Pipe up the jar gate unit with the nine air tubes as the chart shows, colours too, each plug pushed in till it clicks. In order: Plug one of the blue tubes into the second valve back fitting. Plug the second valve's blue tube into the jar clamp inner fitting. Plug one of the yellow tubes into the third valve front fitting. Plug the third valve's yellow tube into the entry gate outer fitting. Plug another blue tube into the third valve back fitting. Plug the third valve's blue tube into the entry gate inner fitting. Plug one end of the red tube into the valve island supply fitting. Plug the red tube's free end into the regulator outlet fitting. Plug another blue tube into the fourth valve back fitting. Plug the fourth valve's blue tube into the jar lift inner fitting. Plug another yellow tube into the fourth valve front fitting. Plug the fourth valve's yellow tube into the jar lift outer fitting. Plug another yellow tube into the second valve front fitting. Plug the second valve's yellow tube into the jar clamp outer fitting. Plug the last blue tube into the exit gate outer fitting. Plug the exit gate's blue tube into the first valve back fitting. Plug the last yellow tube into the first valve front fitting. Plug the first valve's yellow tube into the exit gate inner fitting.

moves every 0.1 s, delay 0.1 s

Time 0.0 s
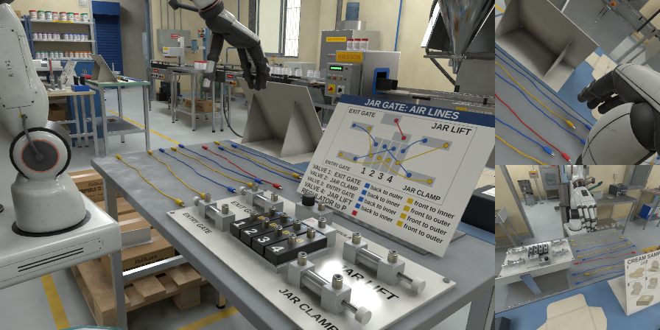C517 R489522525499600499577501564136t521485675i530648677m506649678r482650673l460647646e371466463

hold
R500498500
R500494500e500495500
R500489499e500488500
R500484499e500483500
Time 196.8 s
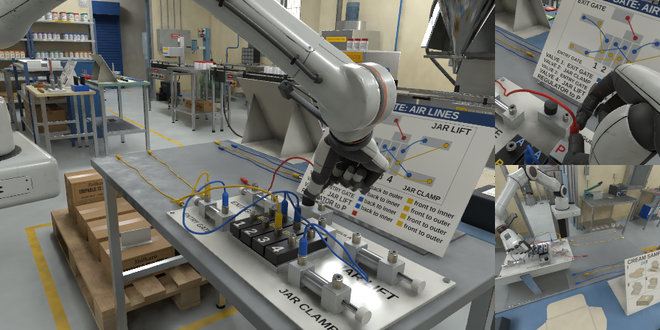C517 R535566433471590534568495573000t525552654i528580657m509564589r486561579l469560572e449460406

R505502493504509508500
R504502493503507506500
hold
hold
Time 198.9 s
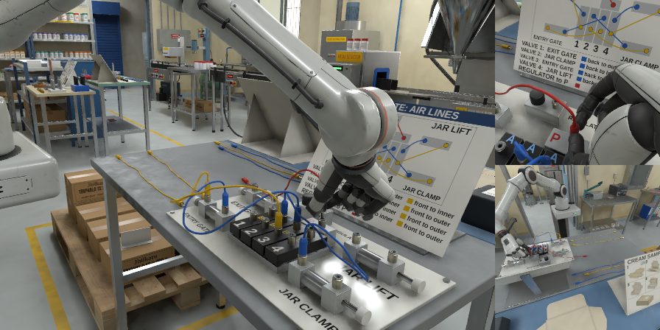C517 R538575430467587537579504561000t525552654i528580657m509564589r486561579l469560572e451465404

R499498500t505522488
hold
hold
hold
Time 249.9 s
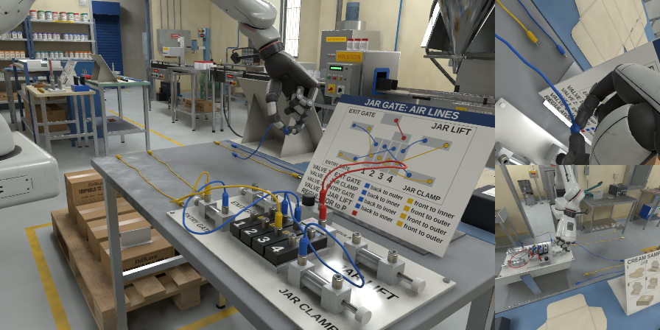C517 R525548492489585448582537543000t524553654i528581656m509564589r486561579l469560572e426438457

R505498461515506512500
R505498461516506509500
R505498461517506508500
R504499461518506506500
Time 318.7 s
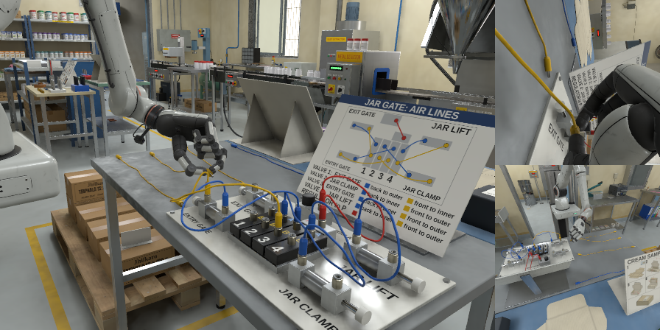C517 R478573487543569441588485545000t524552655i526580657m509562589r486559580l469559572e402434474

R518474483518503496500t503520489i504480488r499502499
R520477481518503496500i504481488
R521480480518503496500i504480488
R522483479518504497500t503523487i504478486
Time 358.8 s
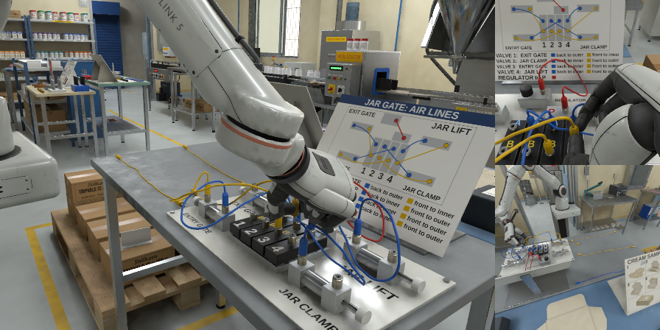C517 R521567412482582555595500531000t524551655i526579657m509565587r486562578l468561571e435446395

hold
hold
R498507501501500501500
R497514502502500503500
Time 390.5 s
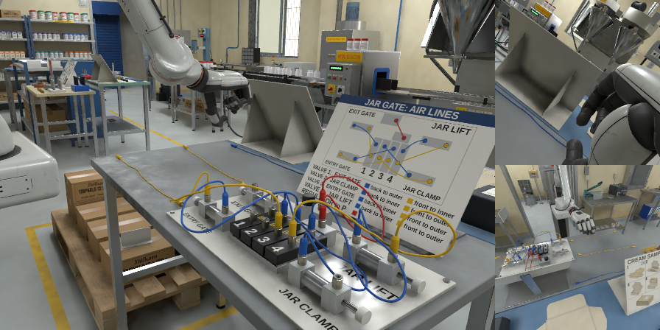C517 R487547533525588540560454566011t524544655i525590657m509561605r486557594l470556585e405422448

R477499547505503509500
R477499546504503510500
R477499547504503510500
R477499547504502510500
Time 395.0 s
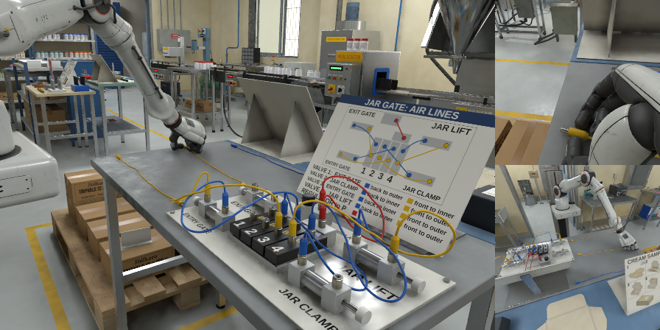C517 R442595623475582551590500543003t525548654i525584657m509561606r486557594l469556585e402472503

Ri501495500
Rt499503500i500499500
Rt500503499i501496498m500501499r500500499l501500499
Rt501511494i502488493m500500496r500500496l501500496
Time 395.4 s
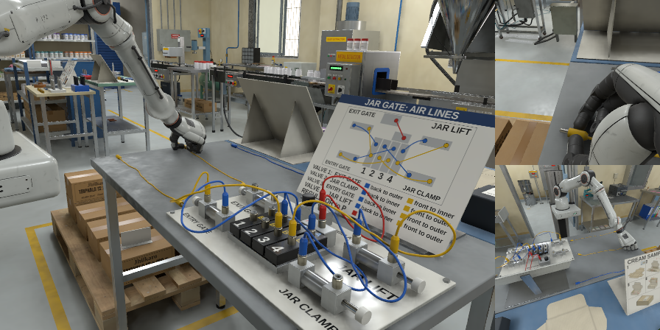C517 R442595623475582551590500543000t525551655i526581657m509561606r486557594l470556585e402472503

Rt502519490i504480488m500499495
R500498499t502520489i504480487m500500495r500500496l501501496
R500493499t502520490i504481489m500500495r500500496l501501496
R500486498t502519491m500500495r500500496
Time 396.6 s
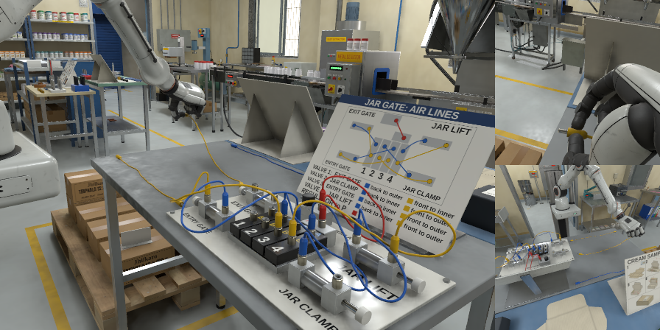C517 R444559616488585551582479554000t525552655i533578657m509563590r486559580l469559573e399448491

R516477457495494487500i498479486
R517486453494494488500t505524487i503477485
R518494450493494488500i504478486
R518496450493494487500
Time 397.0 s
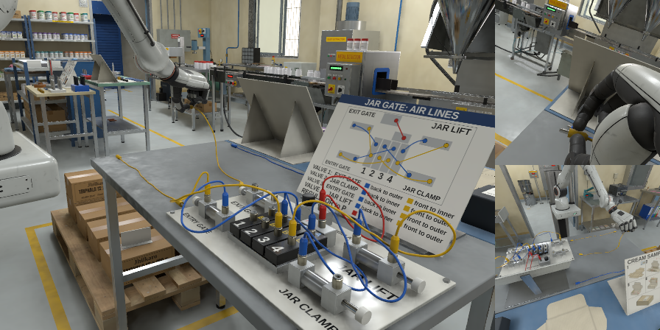C517 R452551597501590544571468562000t523552654i527579657m509564589r486561580l469559572e398435478

R519499449492494487500
R519499449492493487500
R518499450492493487500
R518499449492493487500
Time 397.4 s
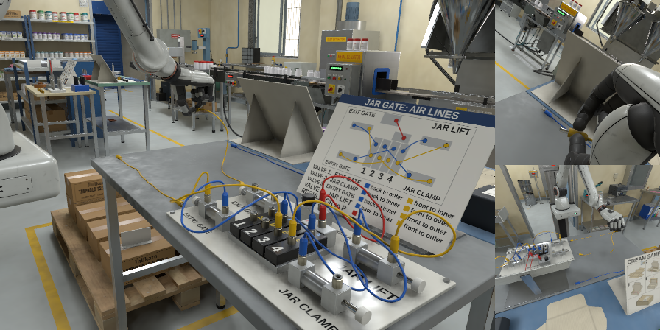C517 R460550575516592535558462573000t523552655i526579657m509564589r486561580l469559572e398428468

R518498449492493487500
R519499448492494487500
R518499449492494487500
R518499449492494487500t507524487
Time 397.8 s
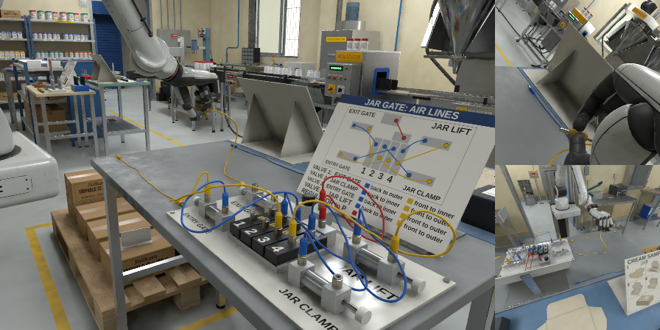C517 R468550553531591527542461582000t523552655i526578657m509564589r486561580l469559572e398423457

R519499448492494488500
R518499449492495488500
R518499448492495488500
R518500448492495489500
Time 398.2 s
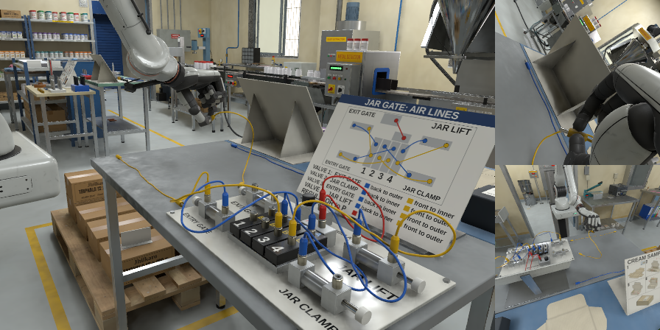C517 R476549531546586521527464589000t523552655i526579657m509564589r486561580l469559572e397419448

R519500449492496489500
R519499449492497489500
R518499449493498490500
R519499448493498490500
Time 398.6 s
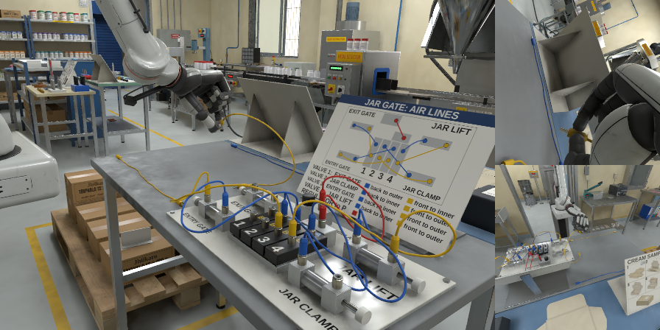C517 R483549508558580516516470594000t523552655i526579657m509564589r486561580l469559572e397417439

R519500449492498490500
R519500448492499491500
R518500448493500491500
R518499448493500491500
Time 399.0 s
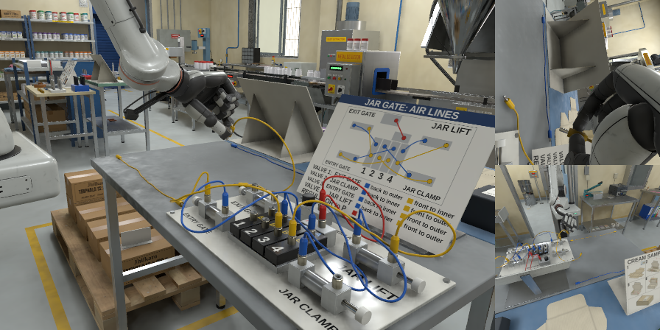C517 R491548486569572511508478597000t523552655i526579657m509564589r486561580l469559572e398417433

R518500449493500492500
R518500449493501493500
R519500448493502493500
R519499449493502493500
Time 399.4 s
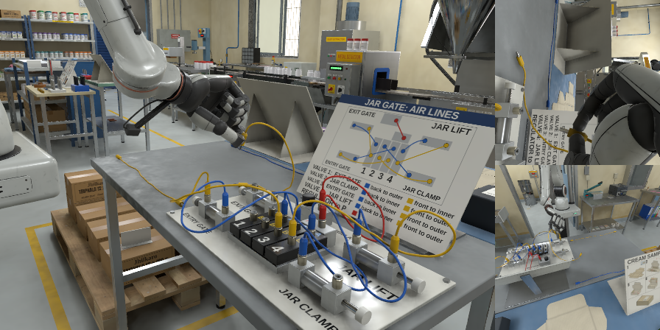C517 R499547464577564505505486599000t523552655i526579657m509564589r486561580l469559572e400417426

R519499449493502493500
R518500449493502494500t507524486
R519504448493502494500
R518510452494501496500
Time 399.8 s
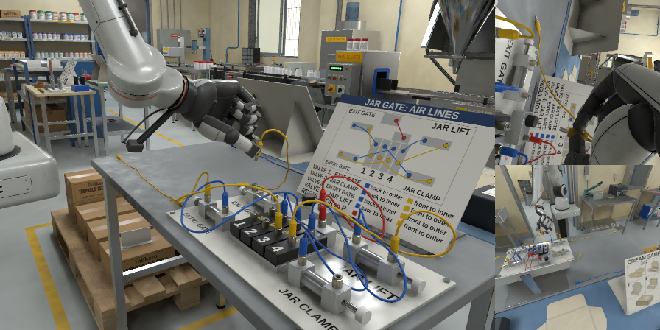C517 R507547441583556499505494600000t523552655i526579657m509564589r486561580l469559572e404419419

R514524463496500499500
R508536477497498502500
R502536493498497503500
R499527504499497503500t508522488i504480488
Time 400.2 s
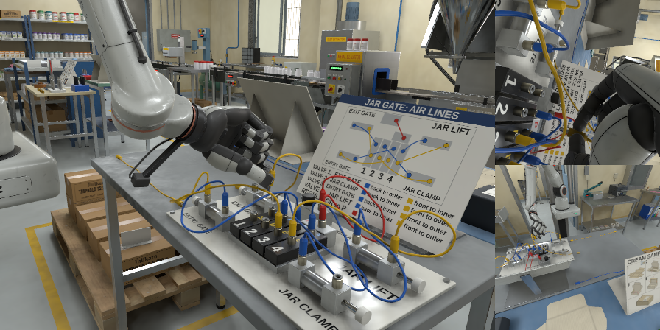C517 R512559428583556499502499600000t524552655i526579657m509564589r486561580l469559572e416425410

R497514505t504524487i505476485
R498505502t504523488i505478486
Rt503519491i504482489m500501499r499502498l500501499
Rt503514493i503486492m500501498l500501498
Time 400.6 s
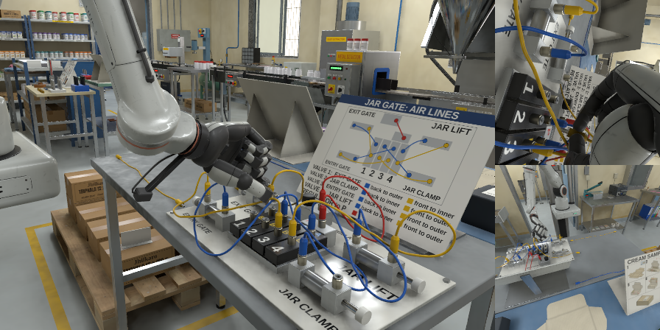C517 R511565429582557500501499600000t523552655i526578658m509564589r486561579l469559572e422429409

Rt502512494i502488493
R499499500500499500500m499500500l501500500
Rm500500501r500500501
hold
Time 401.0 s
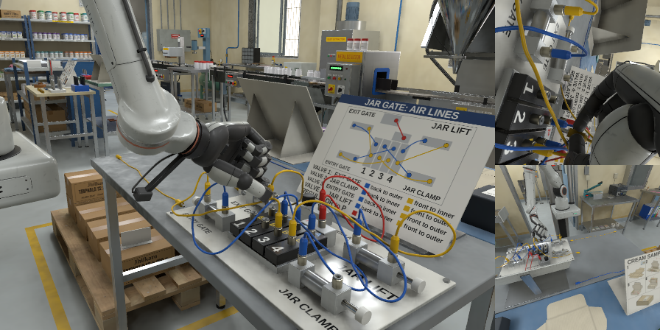C517 R511564429582557500500500600000t523552655i526578658m509565587r485562578l468560571e421429409

R500500501
R499504502501500497500
R498513505502500490500
R498519505502500487500t503514493i503486492m500499501r500499500l500499501
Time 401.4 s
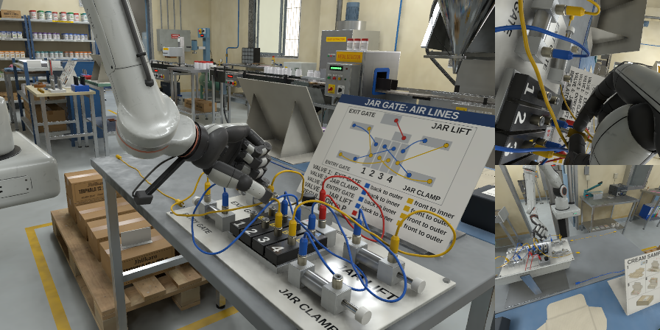C517 R511566430584554501500499600000t523552655i526578658m509565588r485562579l469560571e423430408

R498517502t503517492i504483491
R499511500500500497500t503519491i504481489
Rt503516492i503484491m500500499r500501499l501500500
R499501500t502512494i502487493m500501499l501501499
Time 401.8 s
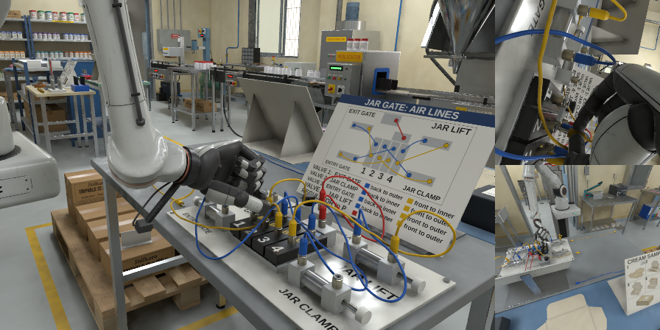C517 R511571431589546501500498600000t523552655i526578658m509564589r486561579l468559572e431438405

R499500500
Rm500500501l501500500
R500499500500501499500
R499498501501503497500
R498497501501505496500
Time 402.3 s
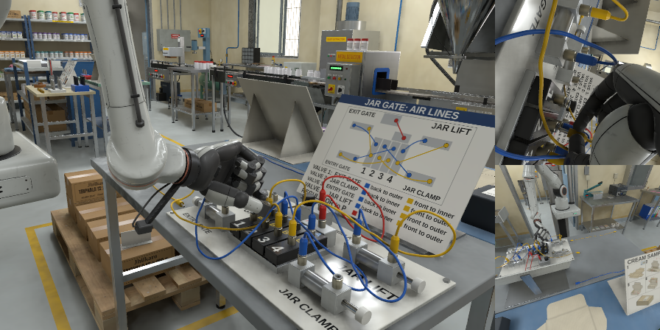C517 R511571431589545501500498600000t523552655i526578658m509564589r486562579l469560571e432438405

R498497501500505496500t503515493i503486492r500500501
R497497501500505496500t503514493
R497497501500505495500
R498497500500505496500t502513494r499500500
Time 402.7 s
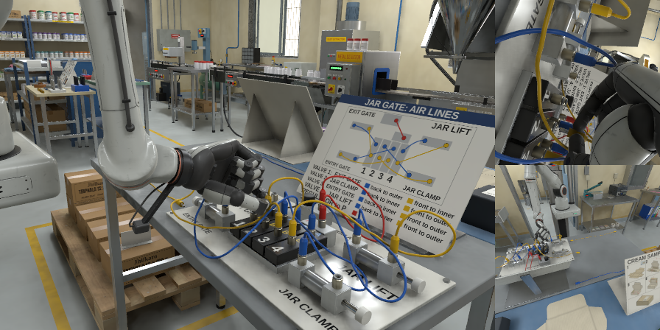C517 R511570431591541494507497600000t524552655i526578658m509564589r486562579l469560572e433439407

Rt503516492i503484491
Rt502513494i502487493r500500499
R499500500500500499500
hold
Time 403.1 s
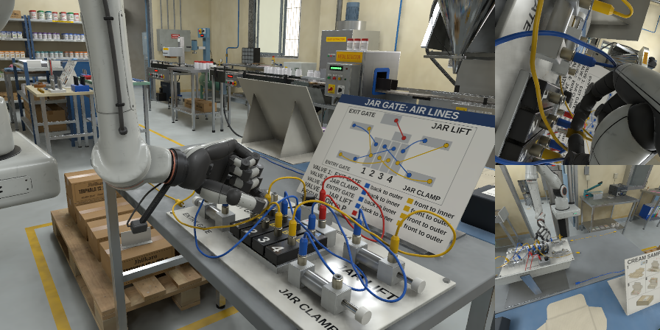C517 R510569430592538490512497599000t524552655i530578658m509564589r485562579l469560572e433439408

hold
hold
hold
R499499502
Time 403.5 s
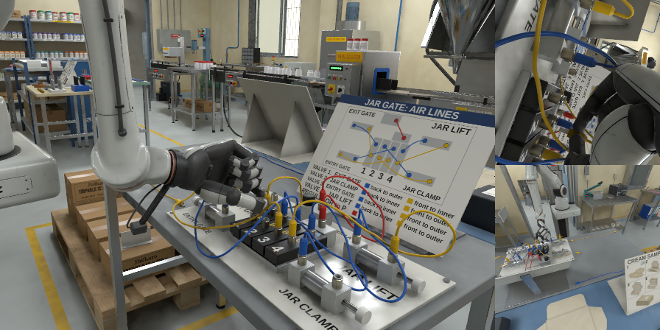C517 R510569430592537490512496599000t523552655i526578658m509564589r486562579l469560572e434440407

hold
hold
hold
R499501500500497499500
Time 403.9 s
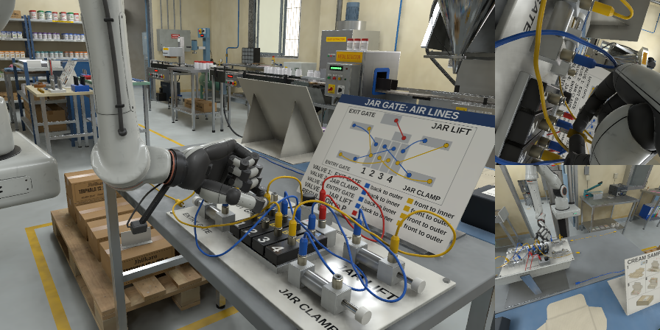C517 R510569431592537491512496599000t523552655i526578658m509564589r486562579l469560572e434440408

R499502500500494499500
R500501499500493499500t503514493i503486492
R499501498499493499500t503513494i503487493
R499502499499493499500
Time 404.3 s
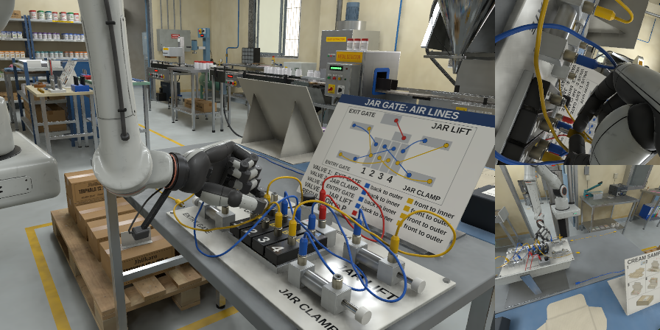C517 R510570431593536497504496600000t523552655i526578658m509564589r486562579l469560572e434441405

R500502499500493499500t503514493i502486492
R500501499500493500500t503517492i502484490
R499501498500493500500t502514493i501486492
R499501499500493499500
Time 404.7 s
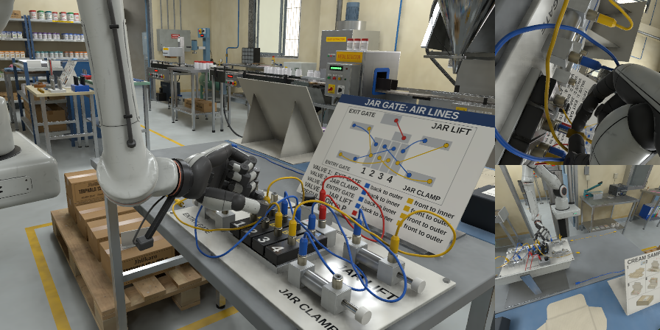C517 R510571431594535507493497600000t524552655i530578658m509564589r486562579l469560572e435443401

R500501499500493499500t502517491i498484490
R500501499t503513494i502487492
R500500500500498500500t503514493i503486491
Rt503513494i502487492
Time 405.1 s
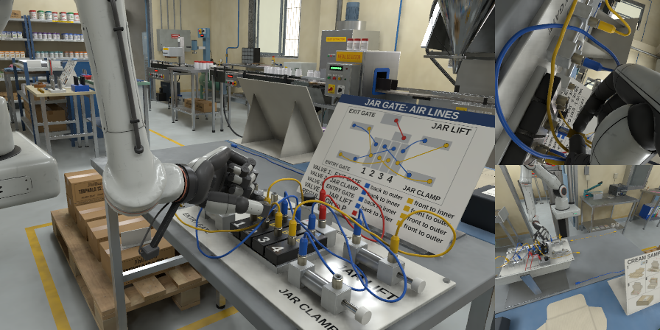C517 R510571431593534515485497599000t522552655i526578658m509564589r486562579l469560572e435445398

Ri502487492
hold
hold
R499500501
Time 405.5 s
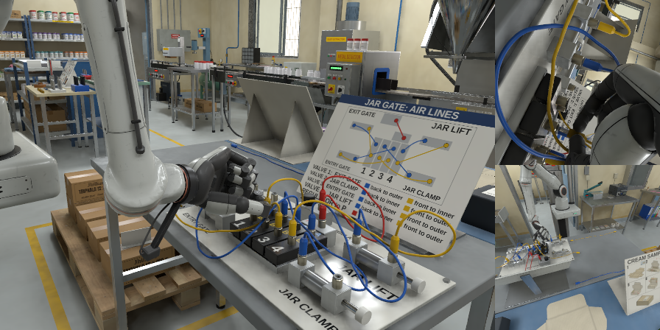C517 R510571431593534516484497599000t522552656i526578658m509564589r486562579l469560572e435445398

R499501501
R499502500
R499502500
R499503500t503514493i503486492
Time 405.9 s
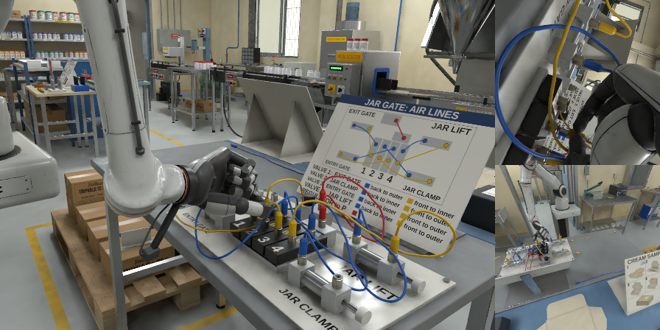C517 R510572431593533516484497599000t522552656i526578658m509564589r486562579l469560572e436446397

R500504500t504517492i504484490
Rt504519490i504481488
R500502500t504521489i500479486
Rt506522488i497478485
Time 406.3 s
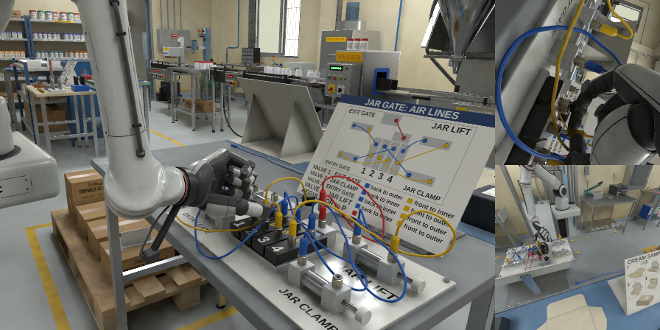C517 R510572432593534517483497599000t522553655i534578659m509564589r486562579l469560572e436446397

Ri502477485
Rt508522488i504476484
Ri504477485
Rt507518491i504480488m500500499
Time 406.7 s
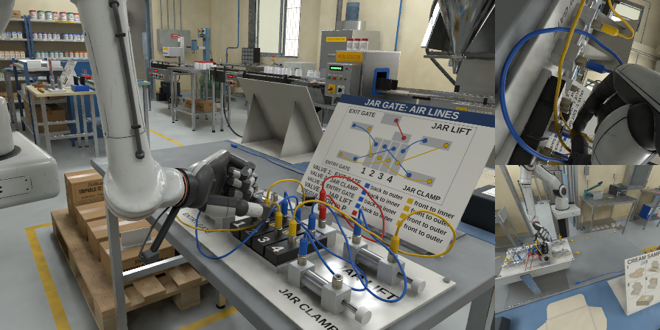C517 R510573431593534516484497599000t520553655i526579659m509564589r486562579l469560572e436446397

R500499501t506514493i502484490
R500496501i503483490
R500492501t507517491i504481488
R500484500t505514493i503485491
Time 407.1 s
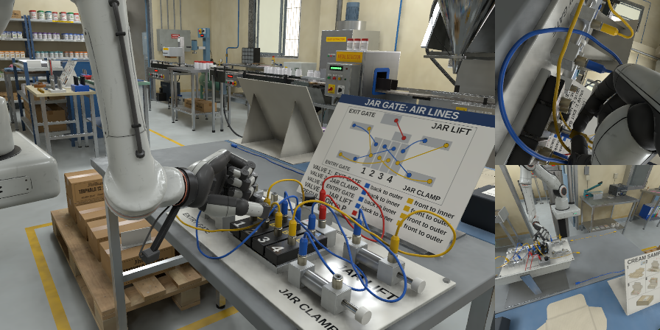C517 R510572431593534516484497599000t520553655i526579659m509564588r486562579l469560572e436446397

R499477499t505513494i502486492
R494474496t505514493i502485491m500500501
R489475493t505513494i503486492
R482481488t505514493i503485491
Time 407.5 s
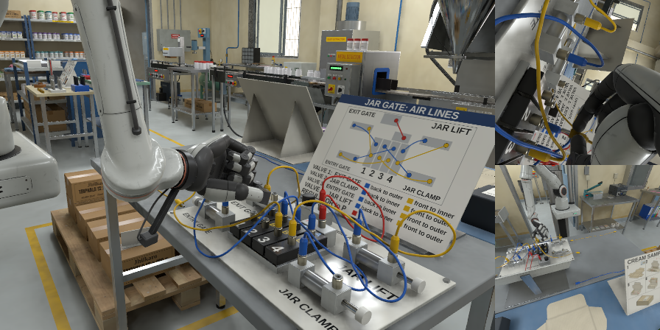C517 R509564430593534516484497599000t521552656i526579659m509564588r486562579l469560572e430439399

R478490485t506517491i504483489
R485496490t506519490i503481488
Rt506522488i504479486
Rt506524487i505477485
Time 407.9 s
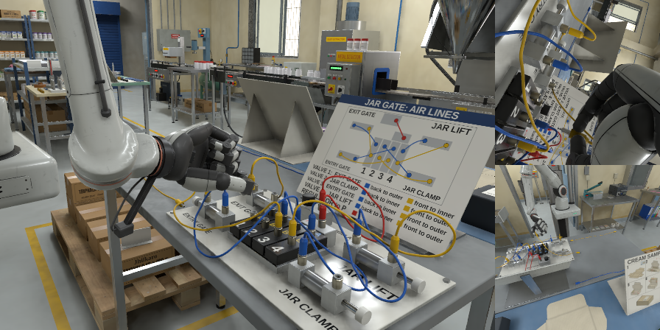C517 R501558425593533516484497599000t521552656i526578659m509564589r486562579l469560571e423434397

Rt506520489i504480487m500500499
Rt505516492i503484490m500501498r499501498l500501499
Rt505513494i502486492r499501499
Ri500487492m499500500l501500500
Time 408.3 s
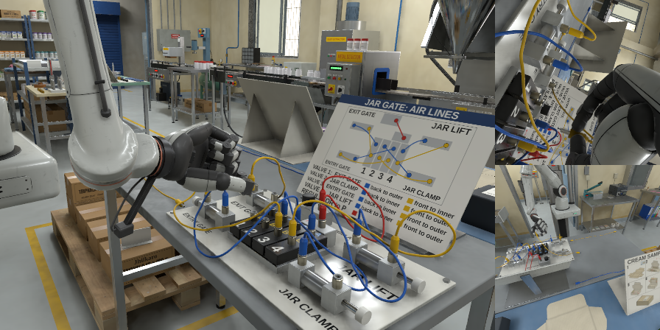C517 R502558426593534516484497599000t522552656i529578659m509564588r486562578l469560571e423434397

Rm500499501r500499501l501499501
hold
hold
hold
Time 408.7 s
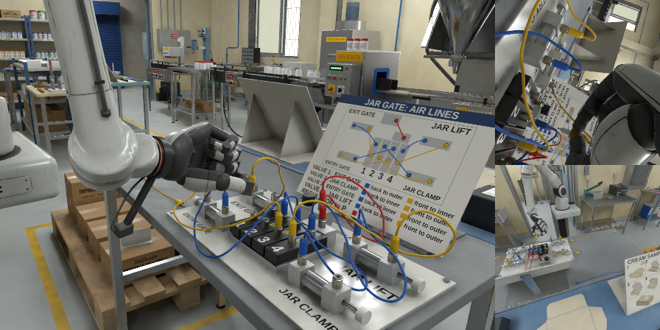C517 R502558426593534516484497599000t522552656i526578659m509564588r485561579l468560571e423434397

R504503504499504500500
R509506508499509500500
R511508511500510500500t504515492i503486491m500500501
R510508511500510500500t504518491i503483490l501500501
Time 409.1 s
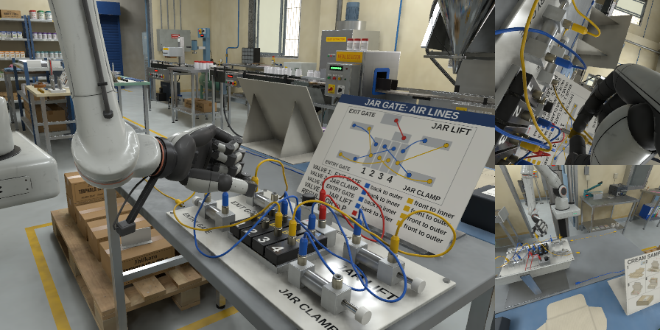C517 R504560427594534510490498599000t522552656i526578659m509564588r485561579l468559571e424434399

R510508510499510500500t504520489i503481488
R510509509499509500500t504522488i502479486
R505513506500506499500t504524487i501477485
R501517502t505526485i503475482
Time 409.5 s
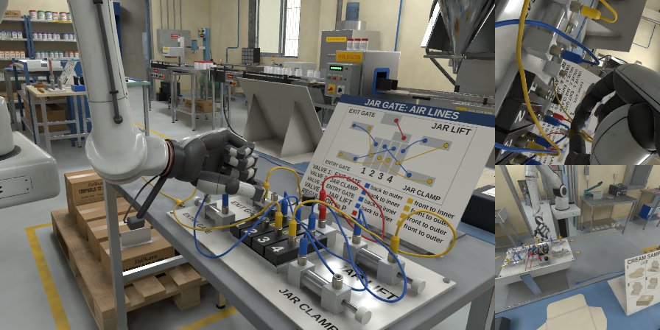C517 R509564430594535496505499600000t522552656i529578659m509564589r485561579l469559572e429436406

R499516500
R499511500t506522488i504478485m500500499
R499507500i505478486
R499504500t507524487i505476484
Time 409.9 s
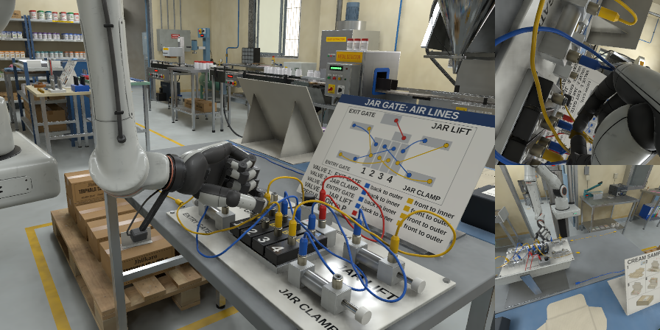C517 R509570430594534494507498600000t520552656i526579659m509564589r485561579l469559572e435442405

Rt507526485i506474482m500500501
Rt507523488i505477485m500501500l500500499
Rt506518491i504481488m500501498r500501498l500501498
Rt505514493i503485491
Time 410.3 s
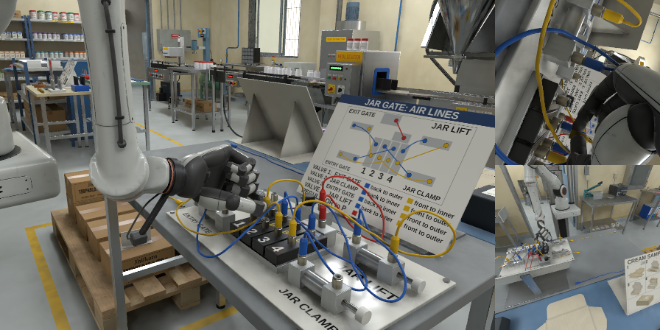C517 R509571430594534494507498600000t521553656i526579659m509564589r485561579l468559572e436443405

Rm500499500r500501499l501500500
R500500501
R499502501502500499500
R499503500505500499500m500500501r500499501l501500501
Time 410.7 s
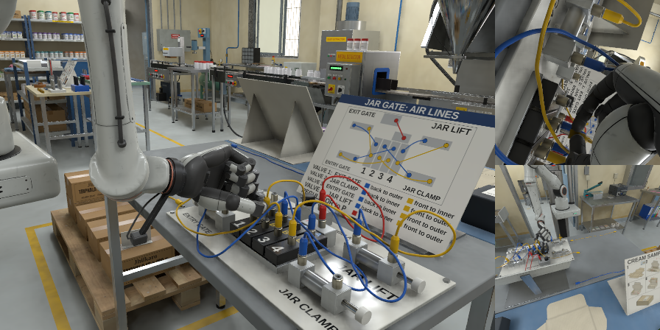C517 R510571430594534494507498600000t522552656i527578659m509564587r486562578l468560571e436443405

Rt504515492i501485490
Rt505517491i502482489m500500501
R499499500500500499500t505520489i504480487
Rt505520490i504481488
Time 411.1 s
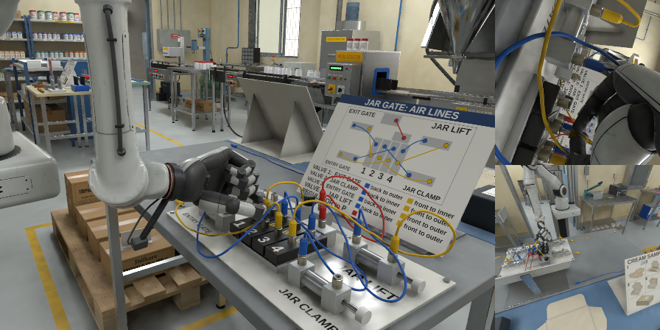C517 R509572431594533496506494600000t522552656i526578659m509564588r486561579l469560572e438445403

Rt504515493i503485491m500501499r499501499
Rt504514493i502486491
hold
Rm500499501
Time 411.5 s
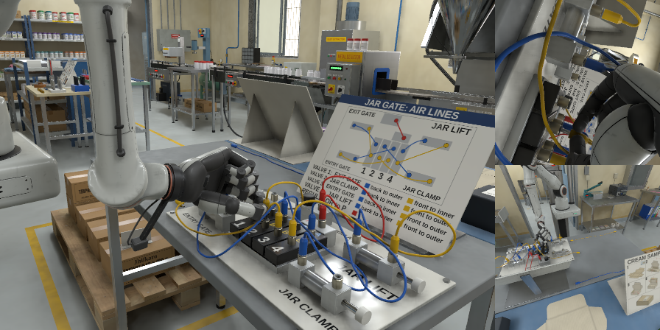C517 R509572430594533496506494600000t522552656i526578659m509565588r485562579l469560571e438446403

R500499500
R500500499
R500501500
R500502500
R499502500
